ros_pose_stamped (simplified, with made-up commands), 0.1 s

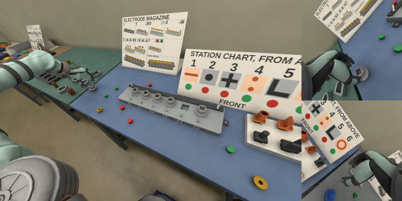R 564 -320 136, 0 0 -100, 98 21 0, 42, tips 13 12 104, 18 66 105, 3 66 106. L 467 651 61, 0 0 -100, -100 0 0, 42, tips 13 -12 105, 18 -66 105, 4 -67 105. Base. Head 30 32. Camera 235 46 387, 53 43 -73, 48 -86 -16
right_pose: {position: {x: 0.5639, y: -0.3203, z: 0.1364}, orientation: {x: 0.629, y: 0.778, z: -0.002, w: 0.000}}
right_gripper: {position: 0.0415}
right_thumb: {thumb_x: 0.0129, thumb_y: 0.0120, thumb_z: 0.1043}
right_index: {index_x: 0.0179, index_y: 0.0659, index_z: 0.1055}
right_middle: {middle_x: 0.0029, middle_y: 0.0664, middle_z: 0.1056}
left_pose: {position: {x: 0.4670, y: 0.6515, z: 0.0610}, orientation: {x: -0.706, y: 0.708, z: -0.001, w: 0.001}}
left_gripper: {position: 0.0422}
left_thumb: {thumb_x: 0.0126, thumb_y: -0.0119, thumb_z: 0.1046}
left_index: {index_x: 0.0183, index_y: -0.0664, index_z: 0.1052}
left_middle: {middle_x: 0.0035, middle_y: -0.0670, middle_z: 0.1053}
base: {forward: 0.0000, left: 0.0000, turn_left: 0.000}
head: {pan: 0.530, tilt: 0.550}

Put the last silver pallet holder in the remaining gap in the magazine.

right_pose: {position: {x: 0.5640, y: -0.3202, z: 0.1364}, orientation: {x: 0.629, y: 0.778, z: -0.002, w: 0.000}}
right_thumb: {thumb_x: 0.0130, thumb_y: 0.0121, thumb_z: 0.1043}
right_index: {index_x: 0.0179, index_y: 0.0660, index_z: 0.1055}
right_middle: {middle_x: 0.0029, middle_y: 0.0664, middle_z: 0.1055}
left_pose: {position: {x: 0.4668, y: 0.6502, z: 0.0462}, orientation: {x: -0.706, y: 0.708, z: 0.000, w: 0.000}}
left_gripper: {position: 0.0346}
left_thumb: {thumb_x: 0.0126, thumb_y: -0.0169, thumb_z: 0.1046}
left_index: {index_x: 0.0173, index_y: -0.0624, index_z: 0.1053}
left_middle: {middle_x: 0.0035, middle_y: -0.0630, middle_z: 0.1053}
base: {forward: 0.0001, left: 0.0000, turn_left: 0.000}
